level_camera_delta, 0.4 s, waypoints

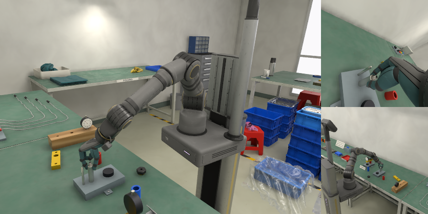R -224 440 653, 0 100 0, -98 0 22, 6, tips 11 26 105, 14 51 106, 5 38 58. Base. Camera 1324, 1 32 95, 100 -3 0

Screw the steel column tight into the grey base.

R500500500500500500505t505496500i499505500m500500499 B500500500
